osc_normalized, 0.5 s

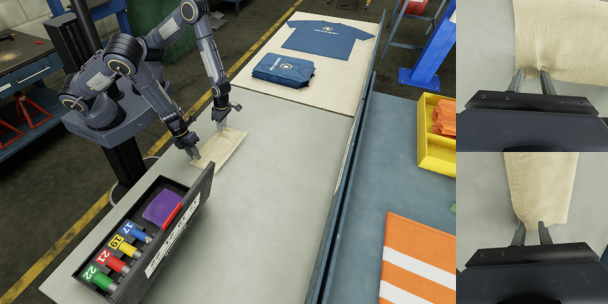R 452 -65 31, 44 -2 -90, 90 -3 44, 26. L 460 169 24, 0 0 -100, -4 -100 0, 36. Base. Camera 926 -667 855, -32 61 -73, 89 45 -1

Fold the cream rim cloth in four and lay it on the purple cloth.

[-0.039, 0.053, 0.169, 0.042, 0.039, -0.186, 0.49, 0.024, 0.065, 0.210, -0.012, -0.008, 0.001, 0.14, 0.000, 0.000, 0.000]
